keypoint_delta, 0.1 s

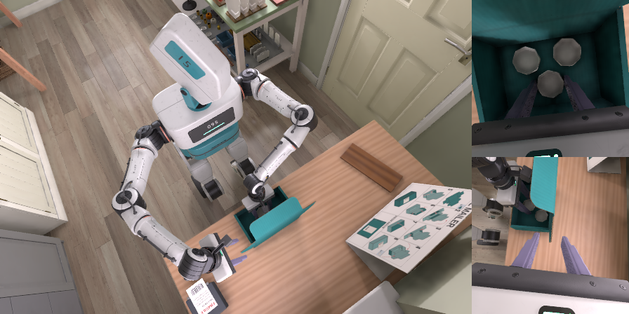R -75 929 60, 38 91 19, 48 -2 -88, 50. L 19 1154 232, 14 96 -23, -85 0 -53, 61. Base. Camera 1954, -8 91 40, 100 9 0

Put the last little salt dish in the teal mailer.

R500500500 L500502501488500492511500507 B500500500
